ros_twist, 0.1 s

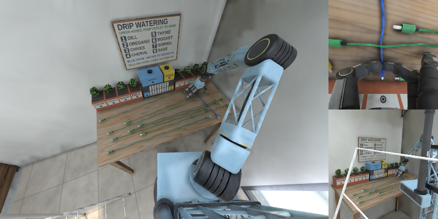R 807 -125 816, 14 16 -98, -46 88 8, 0, tips 0 -15 157, 30 110 169, 0 8 158, -30 99 174. Base. Head -2 54. Camera 15 201 1605, 59 -2 -81, -3 -100 0

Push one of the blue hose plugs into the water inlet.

twist: {linear: {x: -0.022, y: 0.068, z: 0.274}, angular: {x: 0.00, y: 0.00, z: 0.00}}
gripper: {position: 0.000}
thumb: {thumb_x: 0.000, thumb_y: -0.024, thumb_z: 0.015}
index: {index_x: 0.000, index_y: -0.014, index_z: 0.005}
middle: {middle_x: 0.000, middle_y: 0.029, middle_z: 0.028}
ring: {ring_x: 0.000, ring_y: 0.000, ring_z: 0.000}
cmd_vel: {linear: {x: 0.000, y: 0.000}, angular: {z: 0.00}}
head: {pan: 0.00, tilt: 0.00}
